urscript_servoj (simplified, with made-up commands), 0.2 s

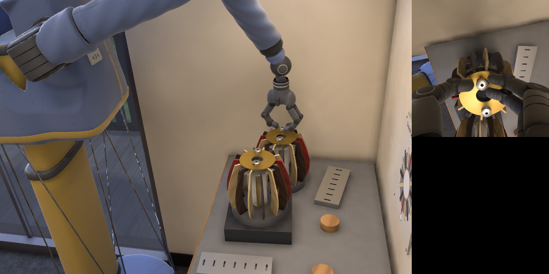R joints 112 -11 -143 88 -33 24 -150, 765 164 226, 0 0 -100, 94 -33 0, 23, tips 0 -24 159, 15 22 160, -15 22 160. Torso joints 904. Base. Camera 779 -1311 1071, -19 84 -51, 98 16 -10
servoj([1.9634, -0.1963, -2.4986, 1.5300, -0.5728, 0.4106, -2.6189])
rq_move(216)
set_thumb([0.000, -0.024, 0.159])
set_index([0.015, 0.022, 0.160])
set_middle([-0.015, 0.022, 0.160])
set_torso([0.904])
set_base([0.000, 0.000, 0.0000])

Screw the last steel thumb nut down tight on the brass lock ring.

servoj([1.9525, -0.1853, -2.4770, 1.5238, -0.6019, 0.4061, -2.6011])
rq_move(231)
set_thumb([0.000, -0.019, 0.159])
set_index([0.015, 0.018, 0.160])
set_middle([-0.015, 0.018, 0.160])
set_torso([0.903])
set_base([0.000, 0.000, 0.0001])
